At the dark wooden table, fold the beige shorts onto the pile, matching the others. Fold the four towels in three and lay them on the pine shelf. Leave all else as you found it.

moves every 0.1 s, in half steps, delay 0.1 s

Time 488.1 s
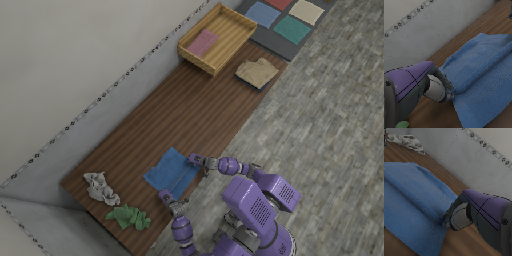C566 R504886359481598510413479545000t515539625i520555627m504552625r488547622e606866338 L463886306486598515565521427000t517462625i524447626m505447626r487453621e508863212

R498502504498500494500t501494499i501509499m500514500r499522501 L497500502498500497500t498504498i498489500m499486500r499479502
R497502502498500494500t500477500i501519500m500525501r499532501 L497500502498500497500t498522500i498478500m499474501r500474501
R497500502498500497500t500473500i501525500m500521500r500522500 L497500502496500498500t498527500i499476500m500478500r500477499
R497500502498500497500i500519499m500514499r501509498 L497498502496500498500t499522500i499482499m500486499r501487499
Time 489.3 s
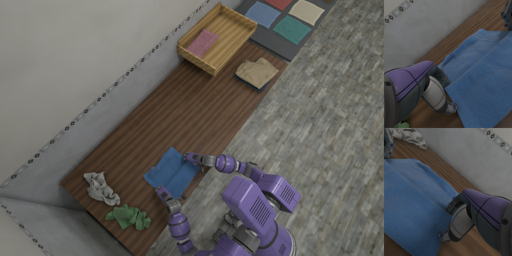C566 R503886360491599505412490546051t515514624i521580625m504579625r487580621e600863341 L461886307493599507567510426051t515486624i521420625m504420625r488420622e504861217

R498500501500500497500
R498500501
hold
hold
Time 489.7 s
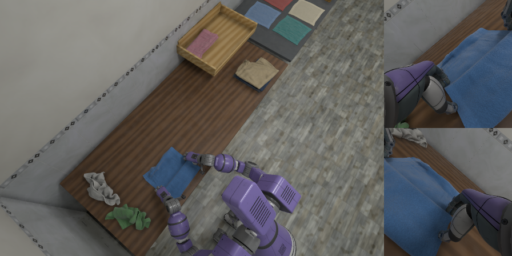C566 R503886360492600504412491546051t515514624i521580625m504579625r487580621e599863341 L461886307494600507567509426051t515486624i521420625m504420625r488420622e504861217

R495494504 L495494507499500498500
R489488509499500498500 L489488511
R486486511498500497500 L486484511498500497500
R486484511 L486484511
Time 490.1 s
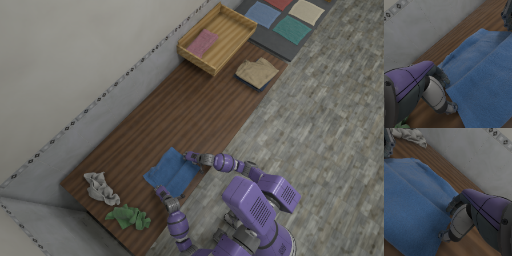C566 R502885361493600504412492546051t515514624i521580625m504579625r487580621e598862341 L460885308495600506567508426051t515486624i521420625m504420625r488420622e503860219

R486484511499500498500 L487486510497500500500
R486484511498500497500 L486484511496500498500
R481480515498502494500 L480478516498498497500
R474474518498504494500 L475474520496496495500
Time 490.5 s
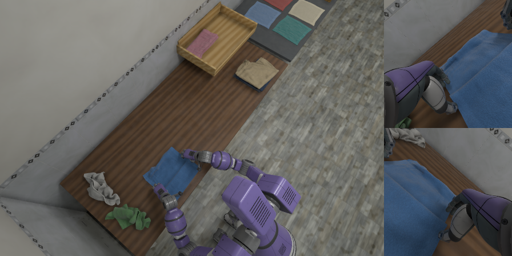C566 R498881364496600502412495547051t515514624i521580625m504579625r487580621e591859344 L457881311497600503567505426051t515486624i521420625m504420625r488420622e499857225

R473472521498506494500 L473472521495496497500
R472474522496506495500 L472474522495496497500
R464484528 L465484527498496497500
R454492536500504500500 L455494533499494498500
